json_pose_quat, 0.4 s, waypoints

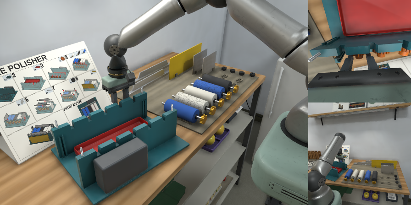R 636 155 906, -1 0 -100, 20 98 -1, 36. Base. Camera 35 725 1408, 53 -67 -52, -79 -61 0
{"arm": {"position": [0.636, 0.155, 0.906], "rotation": [0.003, -0.099, -0.995, 0.002], "gripper": 0.036}, "base": [0.000, 0.000, 0.000]}

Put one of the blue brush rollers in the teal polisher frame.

{"arm": {"position": [0.642, 0.153, 0.931], "rotation": [0.002, -0.141, -0.990, 0.001]}, "base": [0.000, 0.001, 0.000]}
